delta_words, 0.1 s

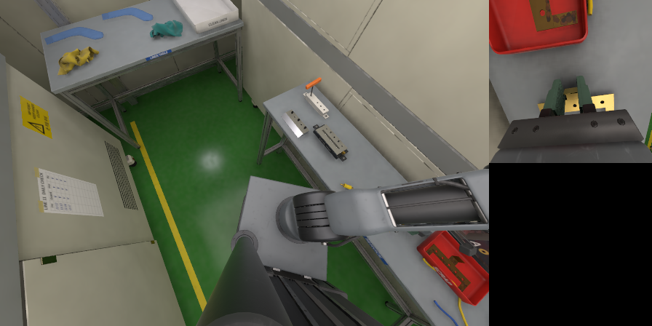R 612 639 -1, 18 94 -29, -84 -1 -55, 23. Base. Camera 667, 0 93 36, 100 0 0

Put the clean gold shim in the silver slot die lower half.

R left 8 up 23 away 15 tipaway 1 ccw 3 tipleft 1 close 23 B500500500
